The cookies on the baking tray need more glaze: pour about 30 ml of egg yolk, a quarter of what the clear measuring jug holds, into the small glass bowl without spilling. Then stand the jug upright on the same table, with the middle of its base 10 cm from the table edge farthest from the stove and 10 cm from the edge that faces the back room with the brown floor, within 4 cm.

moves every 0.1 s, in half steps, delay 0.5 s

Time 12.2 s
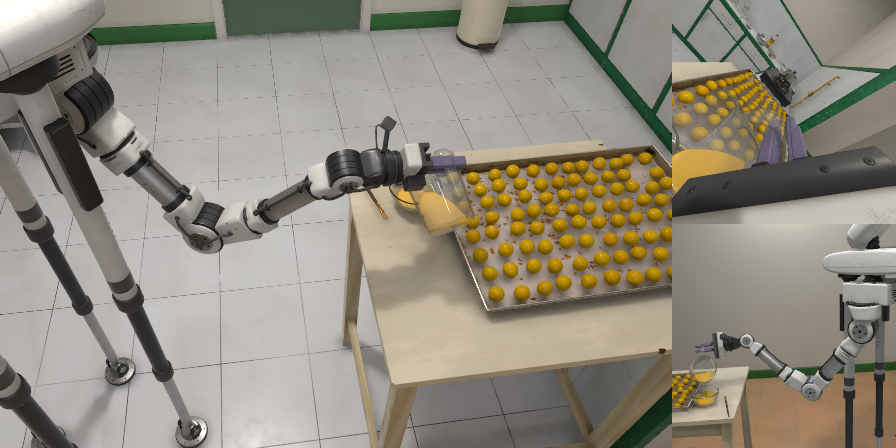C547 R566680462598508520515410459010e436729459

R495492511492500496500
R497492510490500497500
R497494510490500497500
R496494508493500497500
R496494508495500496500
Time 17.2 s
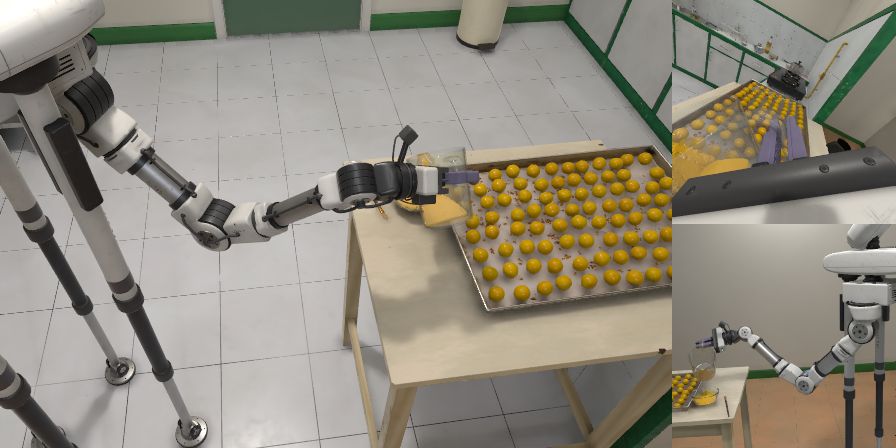C547 R570679451596514526529440425010e442723456

R500502493520500508500
R499504486519502506500
R495510469517506507500
R490514448516510505500
R483518421515514504500e488506479
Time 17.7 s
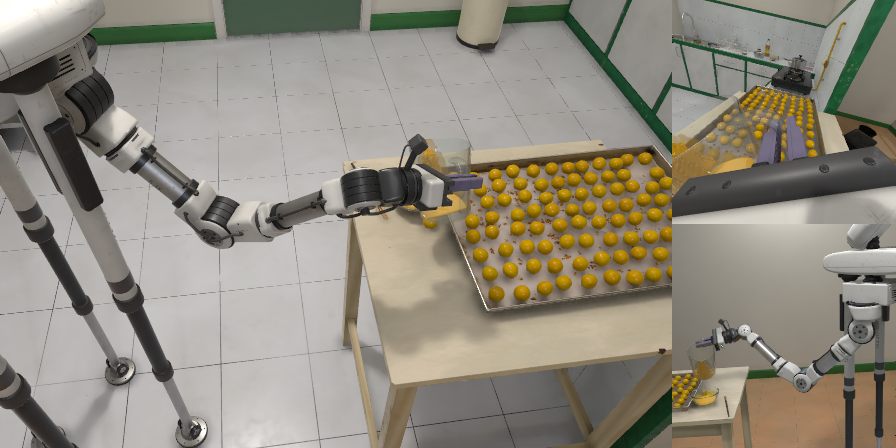C547 R571679448595515528532459415010e444721456

R481522405515516504500e484506475
R478524395515518504500e485506476
R478526395512518503500e488504479
R475524394512518503500e489502478
R475524394514520502500e489500478
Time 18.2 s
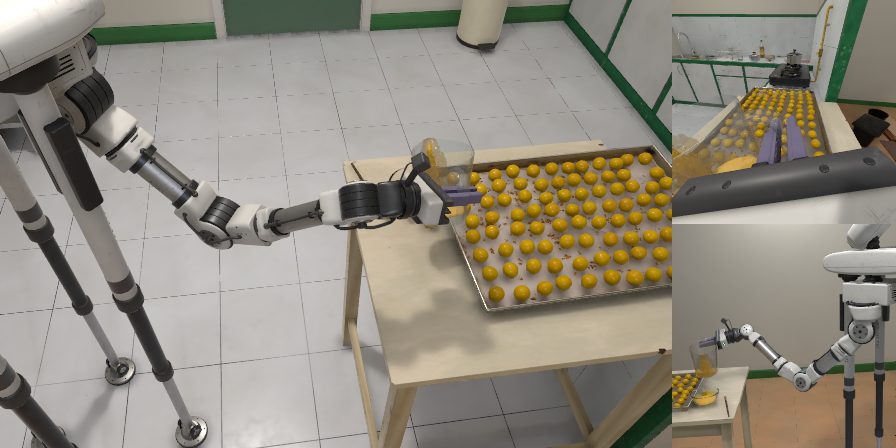C547 R569682439595516527530477407010e444721455

R477524393516520501500
R477526393514520502500
R477526396513518501500
R477528403513518501500
R480534418512516499500
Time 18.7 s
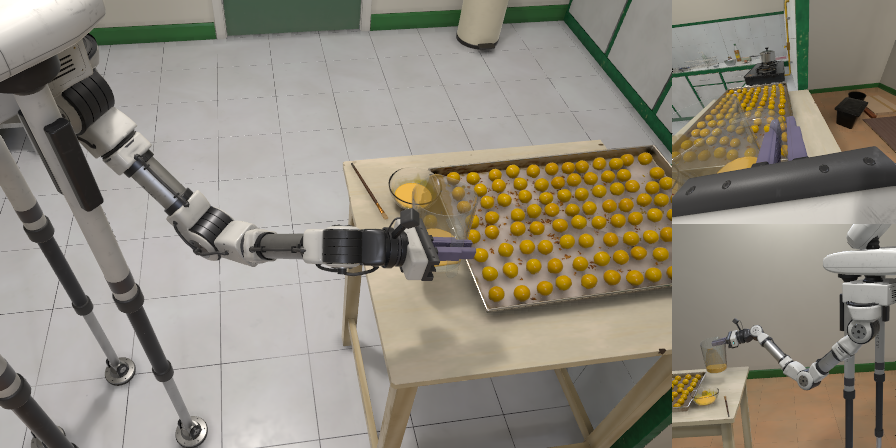C547 R563688411598517513515489402010e441722449

R485544439510512500500
R492550461
R496548481503502500500e485510493
R497538492e486510498
R499528498
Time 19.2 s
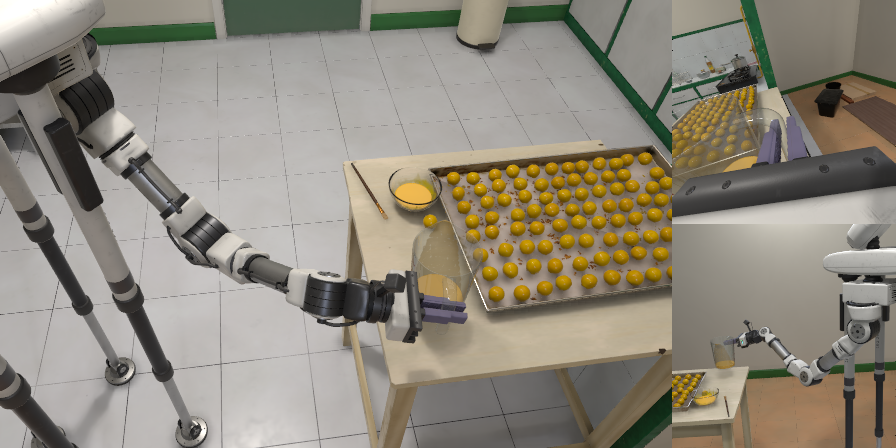C547 R557696383599517497497501400010e439720443

R500514500
R498508501
hold
hold
hold
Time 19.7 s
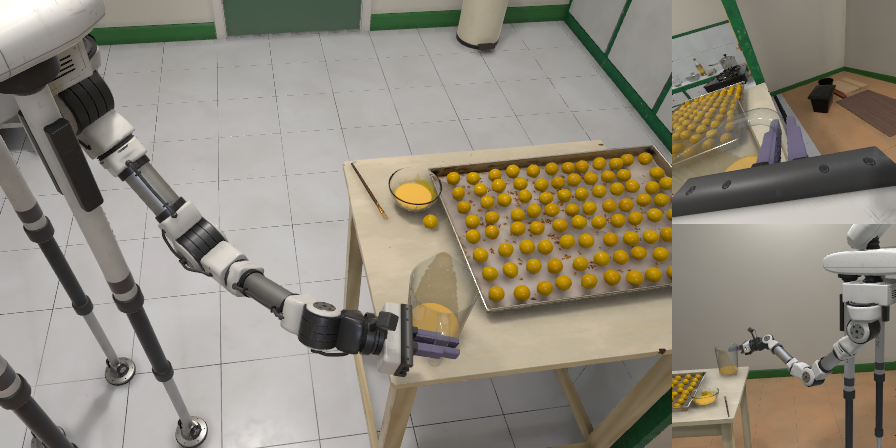C547 R556708376598517494493504400010e437722441

R500500500500500500519
hold
hold
hold
hold
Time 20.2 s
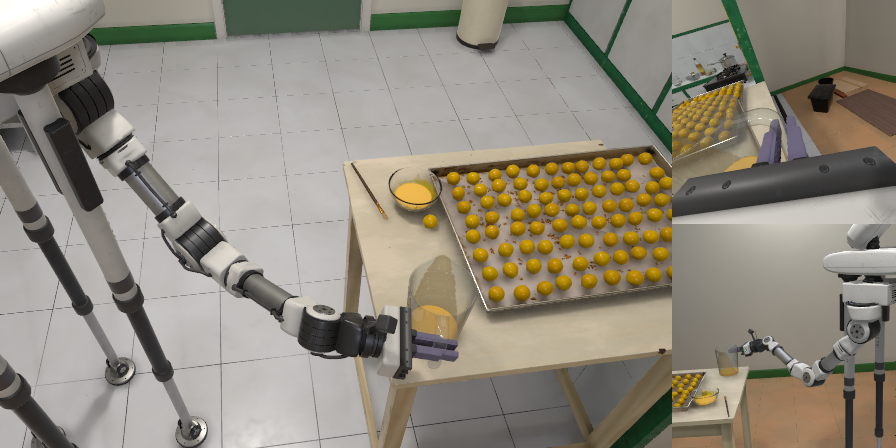C547 R556710376598517494493504400010e436722441

hold
R498500501
R491498501
R477496502
R460492502
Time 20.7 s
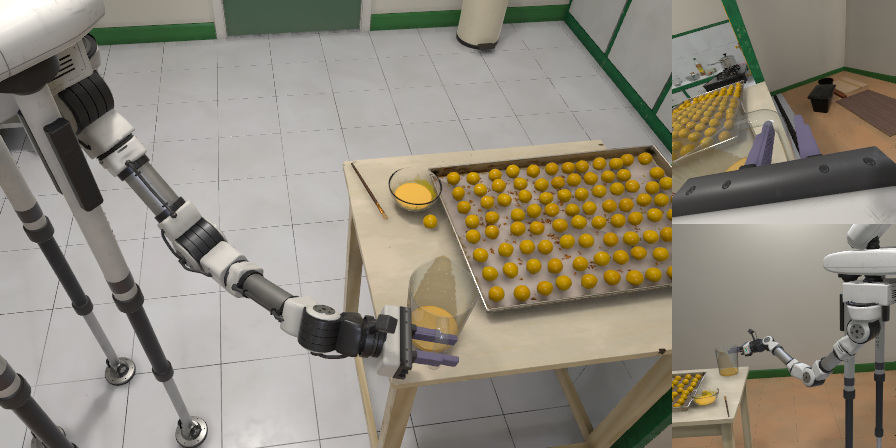C547 R556709376598517494493504400029e436722441

R448486503502500499513
R436478504
R429466504500500500540
R425454505500500500540
R427448506500500500540
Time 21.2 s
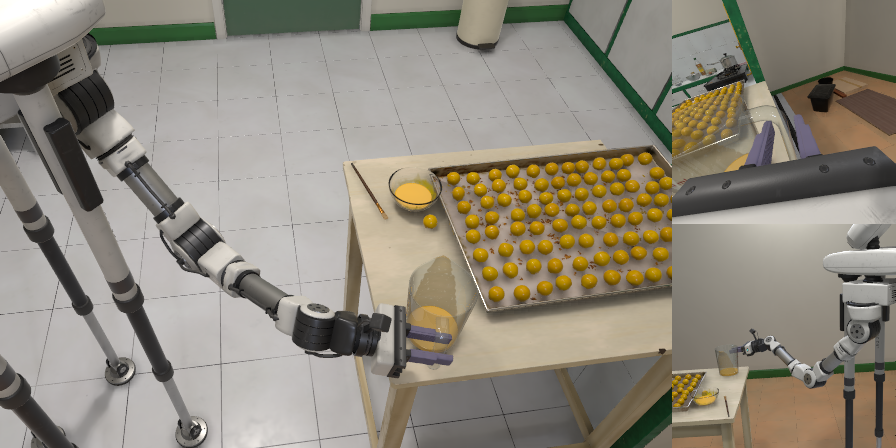C547 R552709376598517494493504400029e435724442

R435448505500500500540
R449456505500500500540
R465470503500498500540
R481482501500498500536e491500491
R493492500
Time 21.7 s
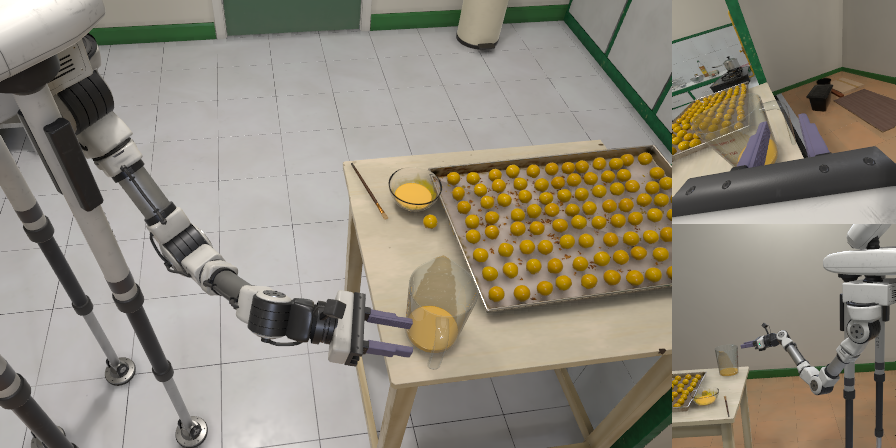C547 R534700378598517493493504400048e427730445

hold
hold
hold
hold
hold
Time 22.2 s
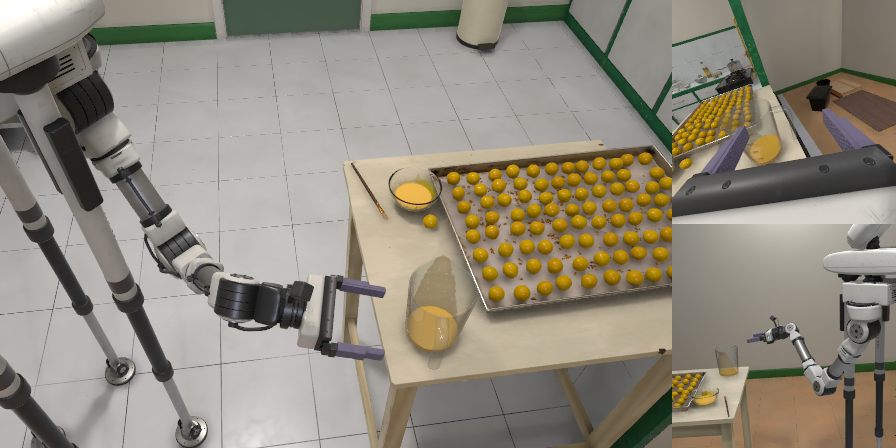C547 R523692378598517494493504400109e424732444

hold
hold
hold
hold
hold
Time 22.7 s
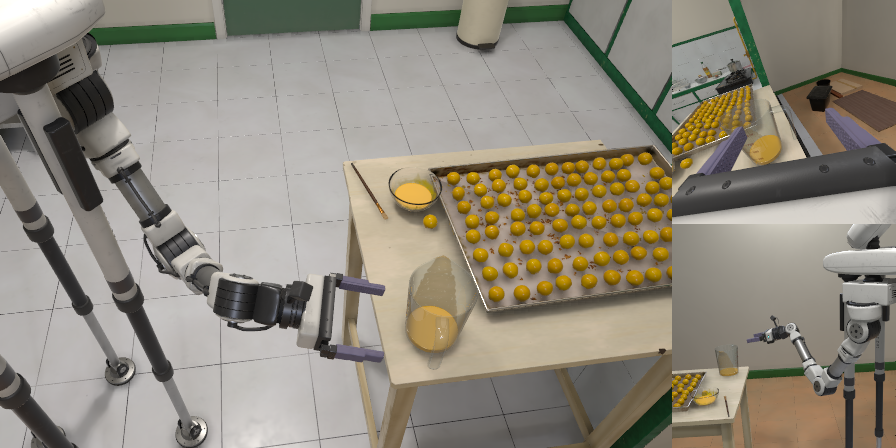C547 R523692378598517494493504400110e423732444

hold
hold
hold
hold
hold
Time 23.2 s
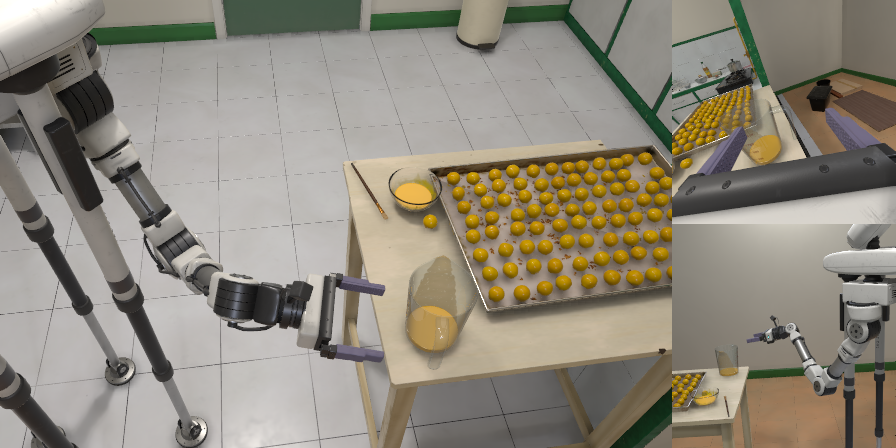C547 R523692378598517494493504400110e424732444

hold
hold
hold
hold
hold
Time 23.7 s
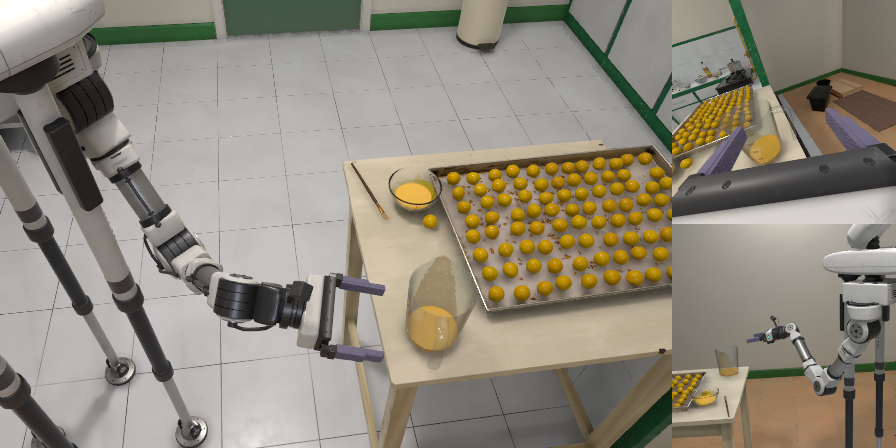C547 R523692378598517494493504400110e424732444

done
